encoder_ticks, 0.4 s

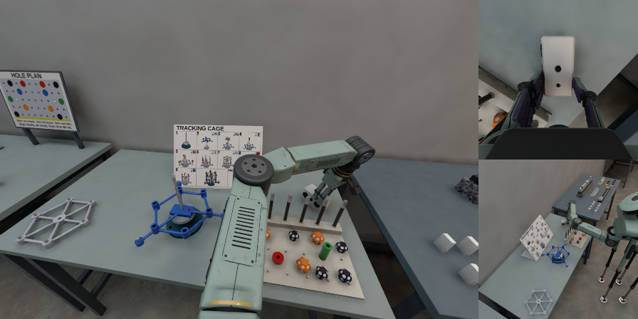R joints 16 99 94 71 92 91 78, 661 -480 62, 21 5 -98, 25 -97 1, 52. Torso joints 619. Base. Camera 242 -22 580, 81 -21 -55, -25 -97 0
2234,3175,3120,2858,3096,3084,2941,52,619,0,0,2048

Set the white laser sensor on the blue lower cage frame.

2188,3206,3095,2898,3071,3110,2943,42,619,0,0,2048
